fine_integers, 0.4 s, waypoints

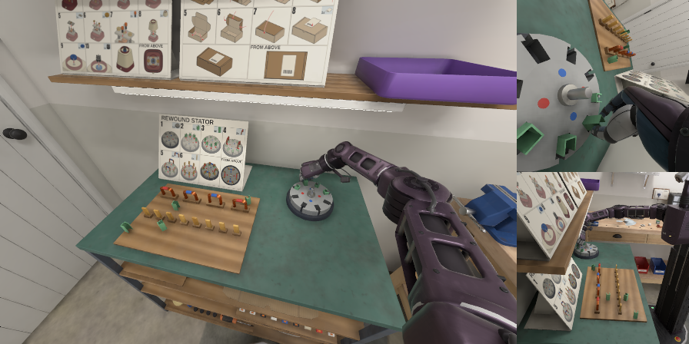R 645 -278 931, 45 -6 -89, 0 100 -7, 5, tips 12 26 105, 13 52 105, 5 37 56, -8 35 50, -18 34 45. Base. Head -7 39. Camera 136 -14 1417, 77 -10 -63, -13 -99 0
64458,-27772,93138,-231,26723,-921,525,1240,2648,10470,1337,5198,10486,548,3667,5614,-823,3522,5009,-1823,3356,4524,0,0,0,-1275,6867

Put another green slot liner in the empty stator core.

64274,-28095,91880,-14,26759,22,0,1297,3255,10288,1373,4687,10340,542,3665,5649,-826,3530,5000,-1805,3358,4514,4,7,3,-1245,6887
